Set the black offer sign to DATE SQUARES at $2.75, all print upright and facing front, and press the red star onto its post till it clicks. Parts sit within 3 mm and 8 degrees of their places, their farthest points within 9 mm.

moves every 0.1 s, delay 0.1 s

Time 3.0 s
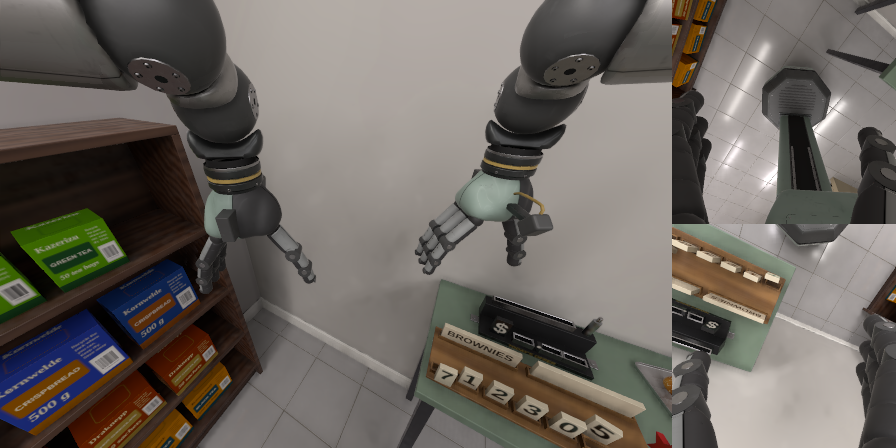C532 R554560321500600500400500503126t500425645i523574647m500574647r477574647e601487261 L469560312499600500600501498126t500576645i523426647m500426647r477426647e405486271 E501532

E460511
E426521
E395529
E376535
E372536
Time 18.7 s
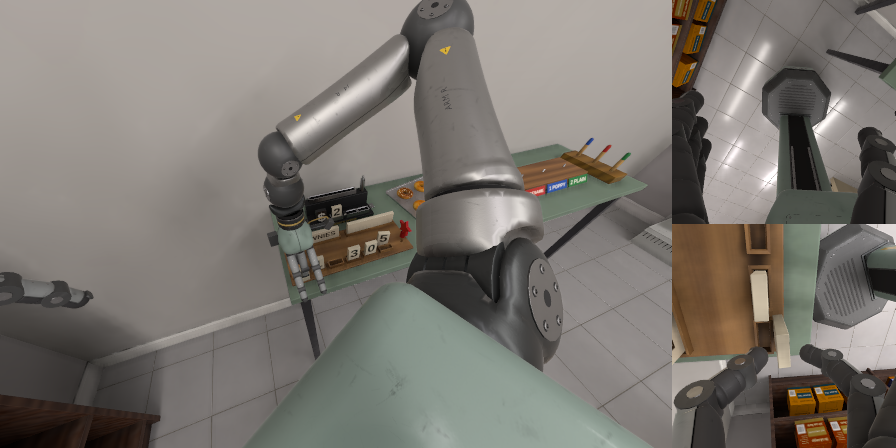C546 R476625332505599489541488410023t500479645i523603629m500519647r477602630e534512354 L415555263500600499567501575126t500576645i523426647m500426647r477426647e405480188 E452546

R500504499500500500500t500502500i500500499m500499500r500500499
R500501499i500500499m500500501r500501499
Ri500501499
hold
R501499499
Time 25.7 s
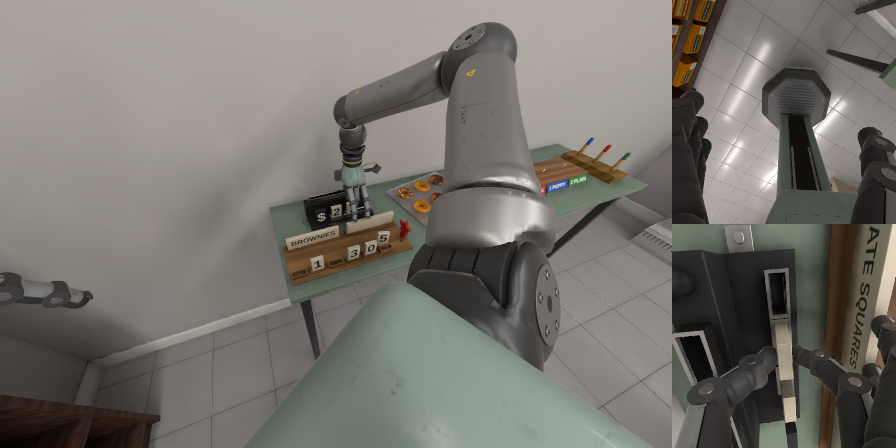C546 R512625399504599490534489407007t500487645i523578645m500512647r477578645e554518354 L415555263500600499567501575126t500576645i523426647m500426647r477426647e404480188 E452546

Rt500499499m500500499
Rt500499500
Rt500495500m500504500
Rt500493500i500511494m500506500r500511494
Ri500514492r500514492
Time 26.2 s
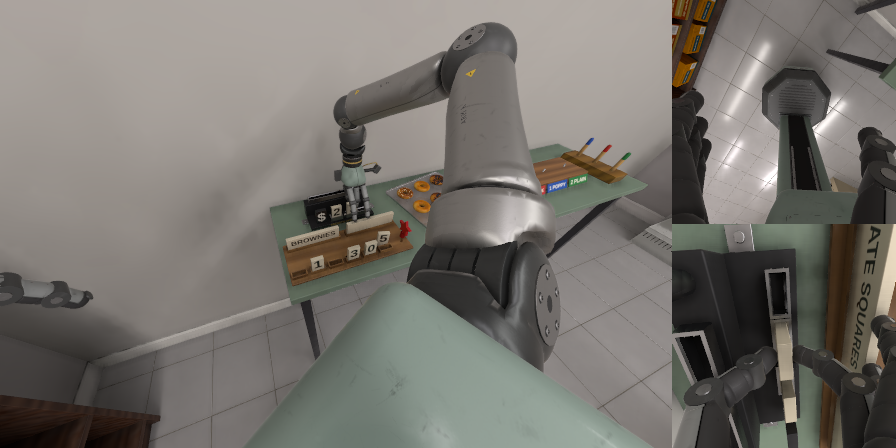C546 R512626399504599490534489407014t500484644i523579644m500515647r477579644e554518354 L415555263500600499567501575126t500576645i523426647m500426647r477426647e404480187 E452546

Rt500497500i500517489m500502500r500517489
R500498498i500514491r500514491
R500496498i500510493r500511493
R501492496t500496500i500506496m500504500
R503485493i500502498r500502498
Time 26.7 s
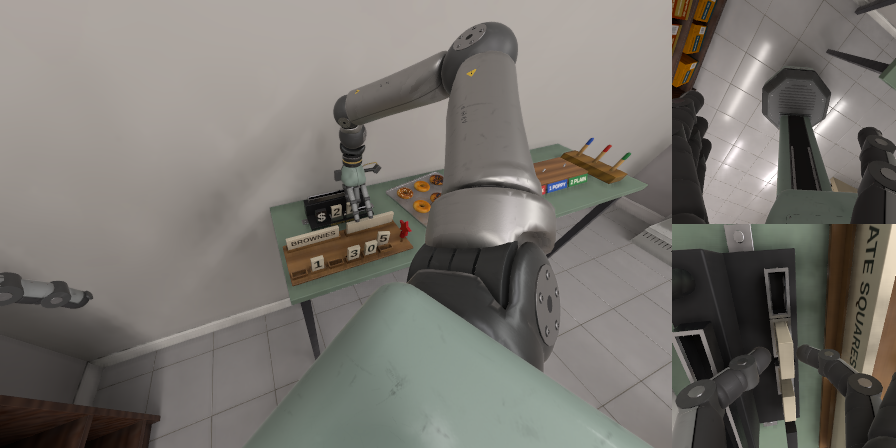C546 R512625398504599490534489407022t500479644i523601631m500519647r477601631e555517354 L415555263500600499567501575126t500576645i523426647m500426647r477426647e404480187 E452546

R508483487r500502498
R514486478
R521491467
R527496459r500503497
R529499455499499500500e542508482
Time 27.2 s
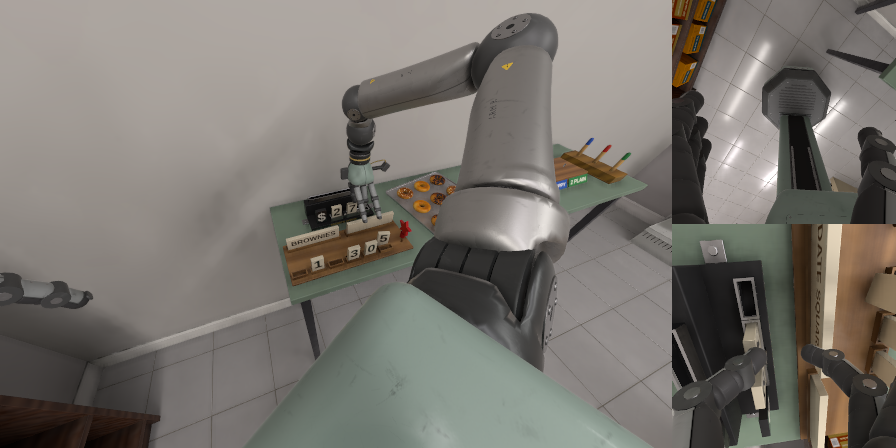C546 R520618387503599490534490406029t500476644i523602629m500523647r477600631e572517347 L415555263500600499567501575126t500576645i523426647m500426647r477426647e404480187 E452546

R527499455e531494478
R525499459499499499500e521481476
R521498466e515483479
R515498476
R509499486
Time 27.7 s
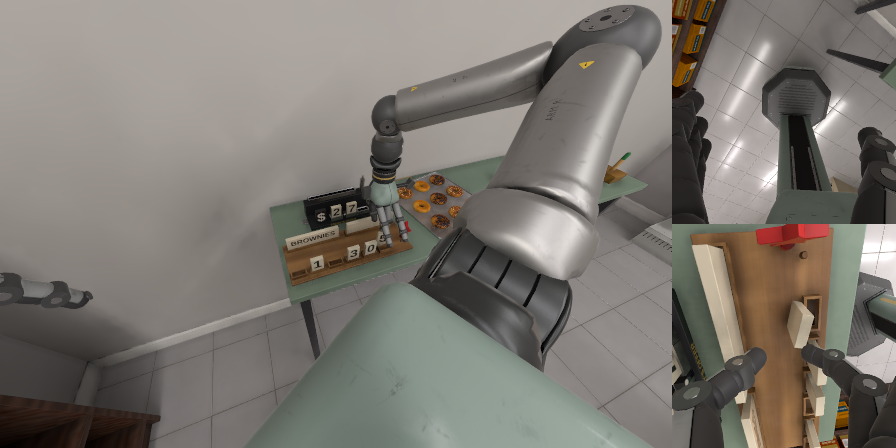C546 R533619367504599489534489407029t500476644i523602629m500523647r477600631e585512336 L415555263500600499567501575126t500576645i523426647m500426647r477426647e404480188 E452546

R504499494
R502499498
hold
hold
hold
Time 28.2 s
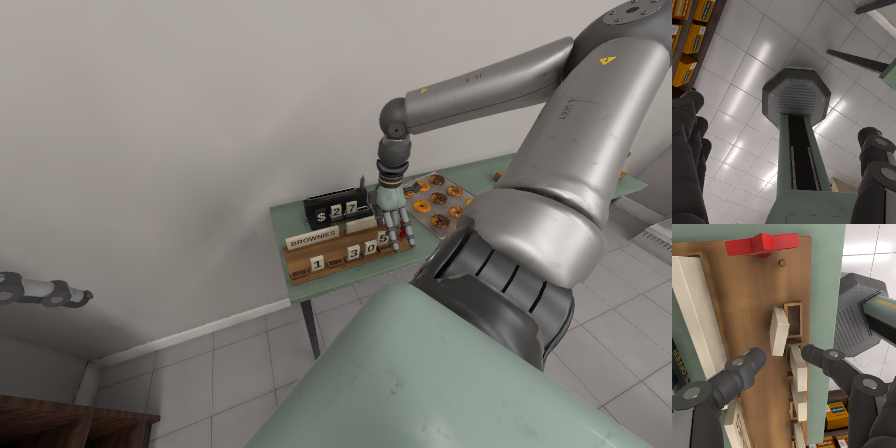C546 R535619364504599489534488407029t500476644i523602629m500523647r477600631e586511334 L415555263500600499567501575126t500576645i523426647m500426647r477426647e404480188 E452546

hold
hold
R500499499500501500500
R500500499500504500500
R500501499500508500500
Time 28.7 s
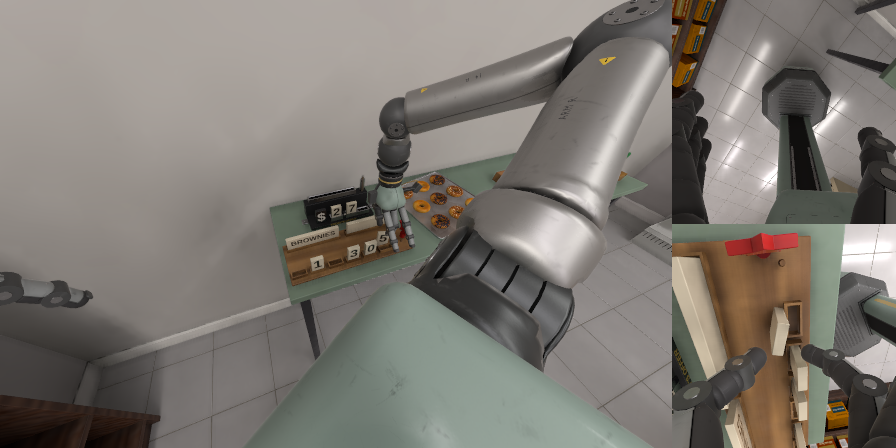C546 R535619364504599489532488406029t500476644i523602629m500523647r477600631e586511335 L415555263500600499567501575126t500576645i523426647m500426647r477426647e404480188 E452546

R500502500500512500500
R500506500500514500500
R500511499500514500500t500501500m500498500r500502498
R500513499500510500500t500504500m500495500
R500512499500505500500
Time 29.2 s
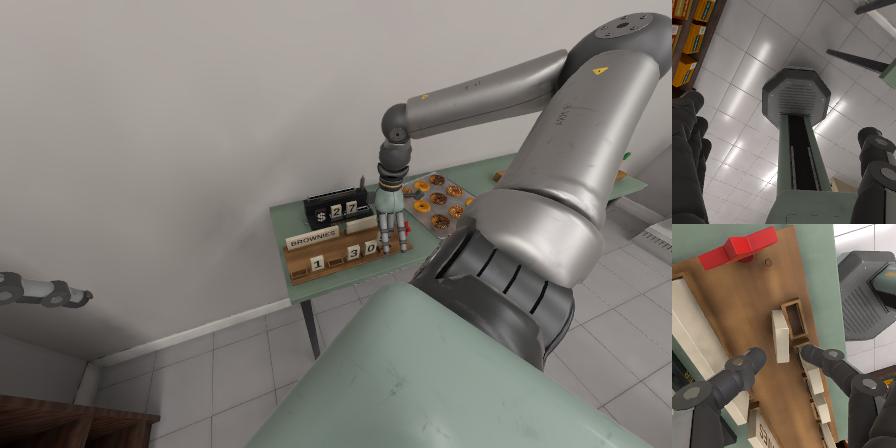C546 R535623365501599488510488401027t500477644i523602629m500521647r477600632e587516336 L415555263500600499567501575126t500576645i523426647m500426647r477426647e404480188 E452546

R501508498t500504500m500496500r500503497
R501504498t500499501m500499500
R500501499t500505499i500498501m500491497r500502498
Rt500501500i500501500m500499500r500503497
Rt500502499m500498499
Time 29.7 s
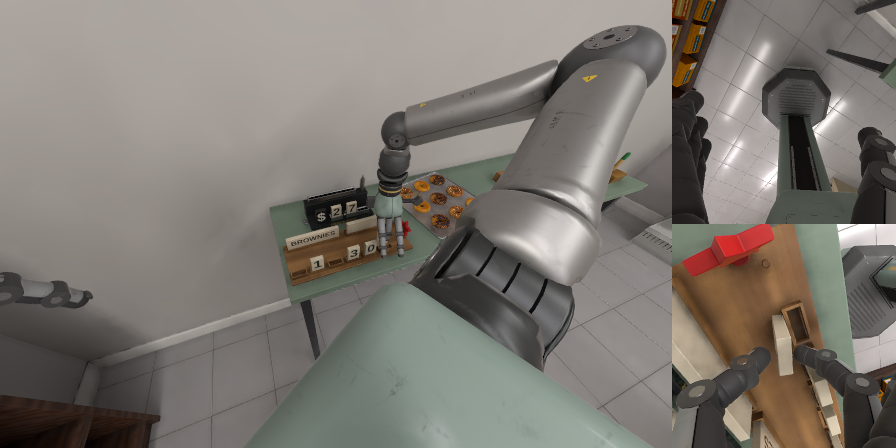C546 R535626365501599488508488401015t500481644i523601630m500514645r477599633e587517337 L415555263500600499567501575126t500576645i523426647m500426647r477426647e404480188 E452546

Rt500507498i500498502m500491497r500502498
Rt500500501i500501500m500500501r500504496
Rt500502501m500499502
Rt500502499i500501500m500497499r500504496
Rt500515494i500495504m500478489r500502498
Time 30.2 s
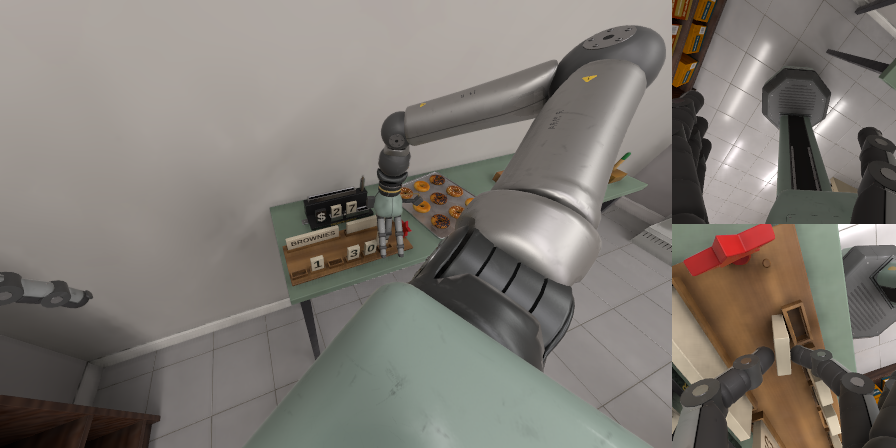C546 R535626365501599488508488401011t500483644i523603629m500512646r477598633e587517337 L415555263500600499567501575126t500576645i523426647m500426647r477426647e404480188 E452546

Rt500525488i500494505m500465478r500499501
Rt500527486i500492506m500465476r500496503
Ri500495504m500465477r500495503
R500497498i500497502r500495504
R500494498t500525487i500499501r500493504
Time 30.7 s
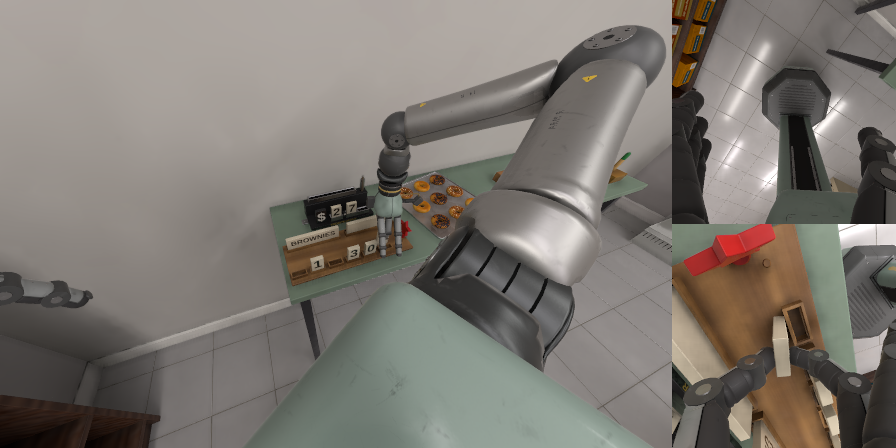C546 R535626365501599488508488401005t500486644i523590639m500509645r477592638e587517337 L415555263500600499567501575126t500576645i523426647m500426647r477426647e404480188 E452546

R500486500t500524487r500493504
R499478502i500498501m500465477
R496472510500498500500i500499501r500494503
R493471520500496500500i500498501m500466478r500494503
R489477534500494499500i500498501r500494503e475491514
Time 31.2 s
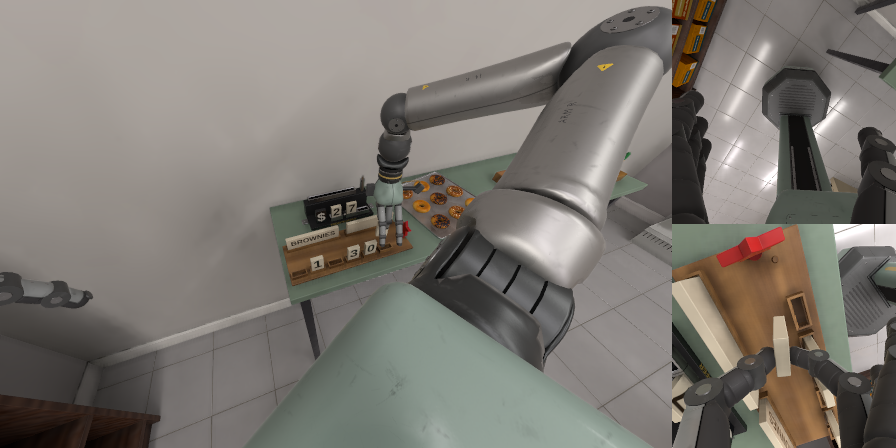C546 R533615370501599488511488401005t500486644i523589640m500509645r477582643e585512336 L415555263499600500567501575126t500576645i523426647m500426647r477426647e404480188 E452546

R485485546500491499500e462490522
R482497550500490500500t500523487i500497502r500497501e454493525
R482506550500490500500
R485513542500492500500
R489517532501494500500i500500499
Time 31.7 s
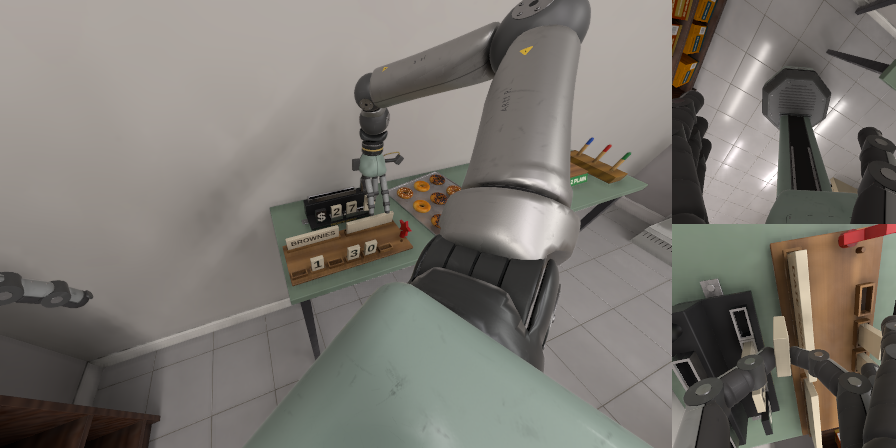C546 R524614395504599487528486405005t500486643i523585643m500509645r477577645e561510348 L415555263499600499567501575126t500576645i523426647m500426647r477426647e405480187 E452546

R495514520501496500500
R498508509501498501500t500524487i500499500
R500503502i500495502
R501500499
R501499498501500500500i500495502
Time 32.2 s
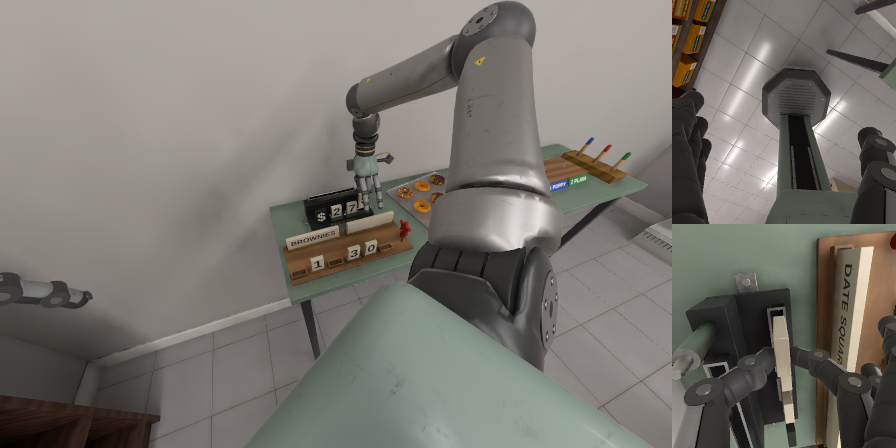C546 R522619402504599488532487406005t500486643i523581644m500509645r477577645e555513351 L415554263499600499567501575126t500576645i523426647m500426647r477426647e404480187 E452546

hold
hold
R501499499501499499500
R501500498502499499500
R500502498502499499500
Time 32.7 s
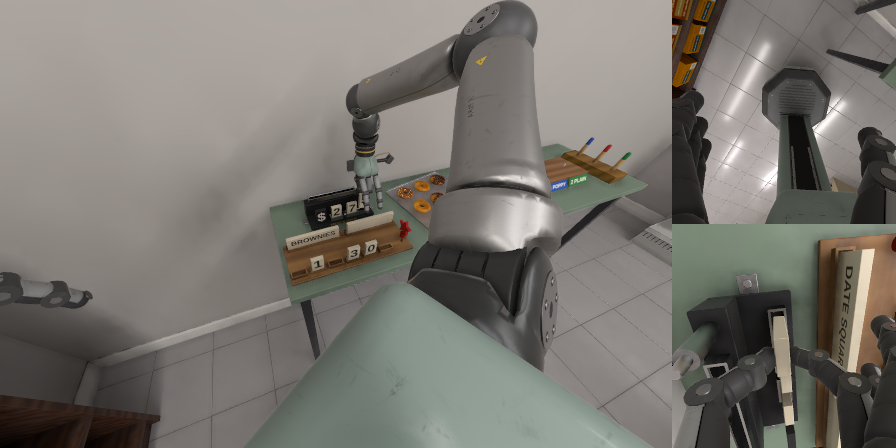C546 R522619402505599490533489406005t500486643i523578645m500509645r477577645e556512351 L415554263500600499567501575126t500576645i523426647m500426647r477426647e404480187 E452546

R500505498502499499500
R501507498501499499500
R501509498
R500509499
R500507499
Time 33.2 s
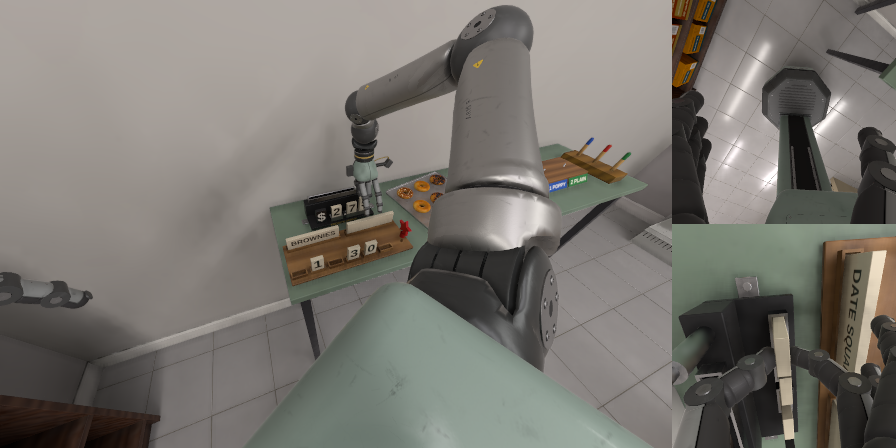C546 R522624402506599491534489407005t500486643i523578645m500509645r477577645e555514352 L415554263500600499567501575126t500576645i523426647m500426647r477426647e404480187 E452546

R500504499
R500502498
hold
hold
hold
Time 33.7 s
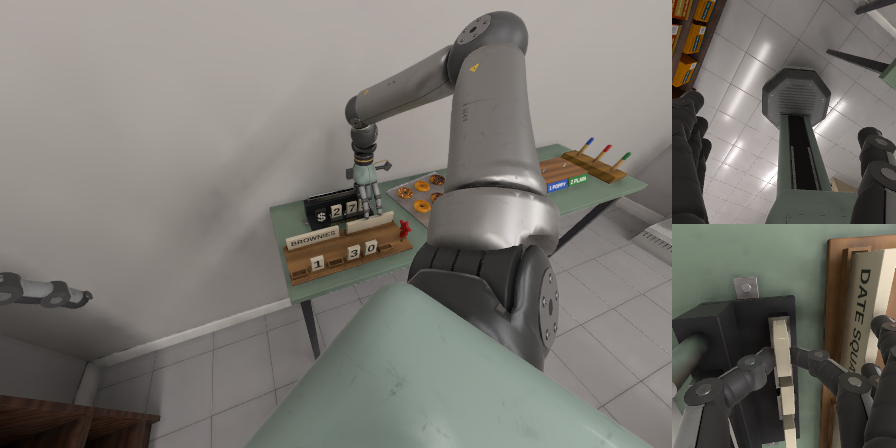C546 R522625402506599491534489407005t500486643i523578645m500509645r477578645e555515353 L415554263500600499567501575126t500576645i523426647m500426647r477426647e404480187 E452546

Rt500512495m500481491
Rt500499500m500499500
Rm500501500
hold
Rt500500499m500500499
Rt500499500
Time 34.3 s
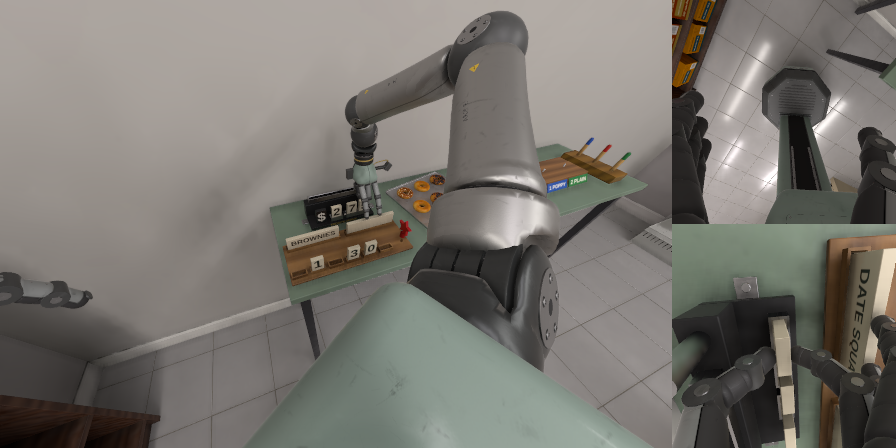C546 R522625402506599491534489407010t500484644i523578645m500512645r477578645e555515353 L415554263500600499567501575126t500576645i523426647m500426647r477426647e404480187 E452546

Rt500497500m500502500
Rt500497500m500502500
hold
Rt500500499
R500497499500501500500t500502500
